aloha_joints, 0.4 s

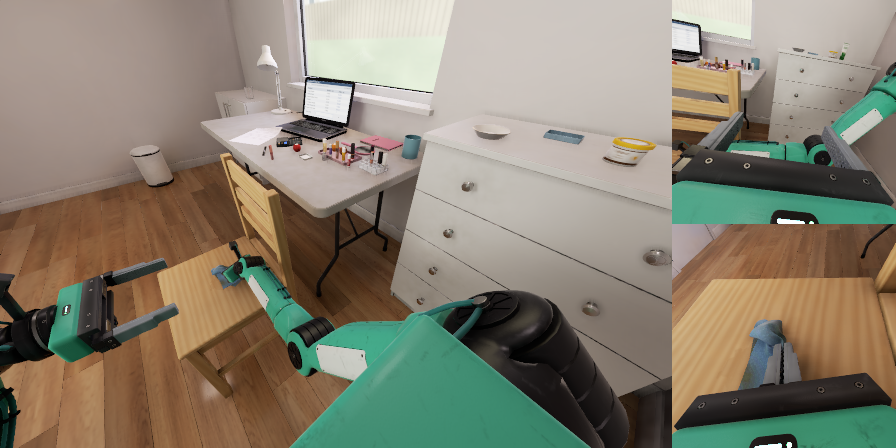R joints 39 -13 13 48 9 -34 146, 861 -110 467, 78 25 -58, 31 -95 0, 2. L joints 30 20 -18 118 -81 70 -39, 495 23 852, -3 -100 -8, -100 3 -2, 110. Torso joints 374. Camera 120 -54 1178, 60 -50 -62, -64 -77 0
[0.527, 0.356, -0.323, 2.051, -1.405, 1.214, -0.675, 1.00, 0.677, -0.223, 0.221, 0.830, 0.164, -0.601, 2.554, 0.02, 0.374]

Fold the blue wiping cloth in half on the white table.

[0.527, 0.356, -0.322, 2.051, -1.405, 1.214, -0.675, 1.00, 0.650, -0.233, 0.229, 0.880, 0.146, -0.622, 2.560, 0.00, 0.374]
